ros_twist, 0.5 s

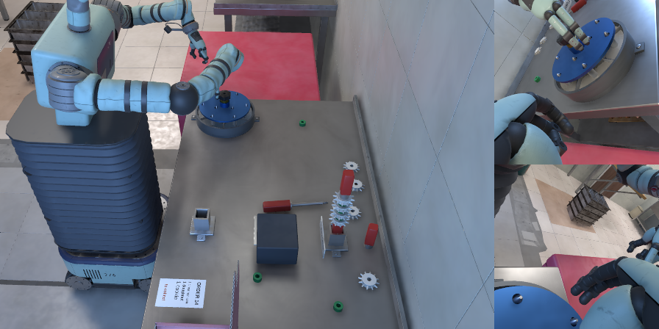R 436 125 108, 0 -1 -100, -61 79 -1, 60, tips 21 2 105, 18 74 106, 4 74 106. L 363 325 103, 0 0 -100, -73 69 0, 27, tips 13 -12 90, 13 -66 91, 5 -36 62. Base. Camera 620 -1265 1089, -3 72 -69, 100 4 0

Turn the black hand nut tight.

right_twist: {linear: {x: 0.070, y: 0.014, z: -0.003}, angular: {x: 0.00, y: 0.00, z: 0.00}}
right_gripper: {position: 0.053}
right_thumb: {thumb_x: -0.012, thumb_y: -0.001, thumb_z: -0.003}
right_index: {index_x: 0.000, index_y: 0.000, index_z: 0.000}
right_middle: {middle_x: 0.000, middle_y: 0.000, middle_z: 0.000}
left_twist: {linear: {x: 0.001, y: 0.002, z: -0.001}, angular: {x: 0.00, y: 0.00, z: 0.00}}
left_gripper: {position: 0.027}
left_thumb: {thumb_x: 0.000, thumb_y: 0.000, thumb_z: 0.000}
left_index: {index_x: 0.000, index_y: 0.000, index_z: 0.000}
left_middle: {middle_x: 0.000, middle_y: 0.000, middle_z: 0.000}
cmd_vel: {linear: {x: -0.001, y: 0.000}, angular: {z: 0.001}}
